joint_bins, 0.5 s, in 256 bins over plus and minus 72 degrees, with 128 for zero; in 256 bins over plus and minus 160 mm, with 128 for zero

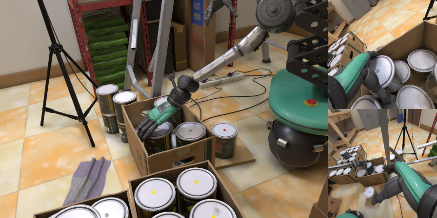R joints 27 34 -25 120 63 -55 26, 465 -12 542, -33 68 -65, 93 37 -8, 96, tips 15 -12 123, 21 106 124, 4 106 125, -13 107 122, -28 104 102. L joints 44 22 -15 39 -14 -22 74, 598 428 224, 12 -7 -99, -72 -69 -4, 96, tips 16 25 116, 21 -119 116, 5 -116 119, -13 -120 113, -28 -115 94. Torso joints 15. Camera 235 1125 791, 37 -77 -52, -92 -39 -8

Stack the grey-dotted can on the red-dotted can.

128 128 128 128 128 128 128 255 128 128 128 128 128 128 128 128 128 128 128 128 128 128 128 124 124 144 127 122 136 147 255 128 130 127 128 127 127 127 125 126 128 127 127 128 126 127 128
